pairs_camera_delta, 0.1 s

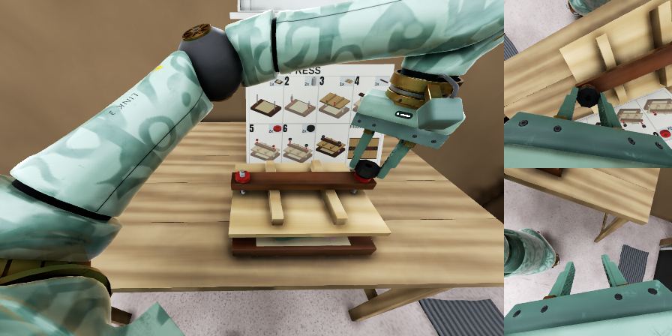R 394 231 54, -2 40 91, 86 -46 22, 50. L 217 -5 312, -2 75 67, -79 -42 44, 37. Base. Head 34 41. Camera 358, 0 -75 -66

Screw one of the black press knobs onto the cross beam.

R: position x=+0 y=+0 z=+0 | L: position x=+0 y=-1 z=+0 grip=+19 | base forward=+0 left=+0 turn_left=+0.0 | head pan=-0.2 tilt=+0.0
